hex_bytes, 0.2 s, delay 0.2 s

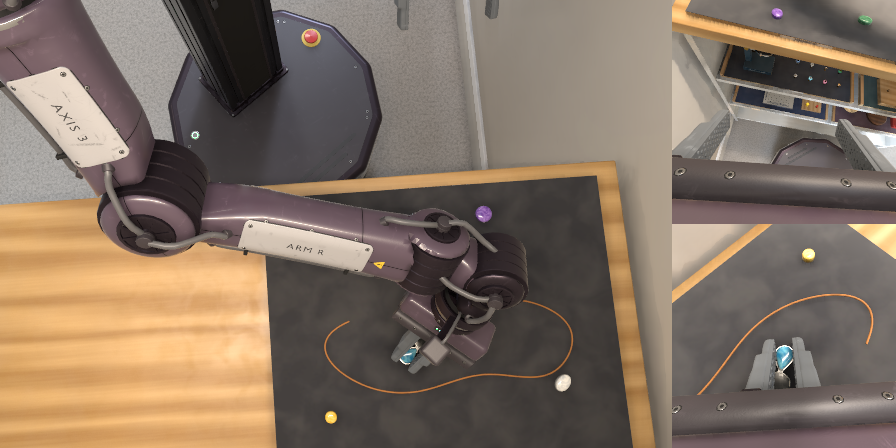R 109 806 -71, -35 79 -51, -82 0 57, 17. L 158 732 376, 6 73 -68, -98 -8 -17, 110. Base. Camera 840, 2 99 13, 100 -2 0

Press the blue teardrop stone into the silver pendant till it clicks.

7EB7F981A800800800B90800800800800800800000800800800
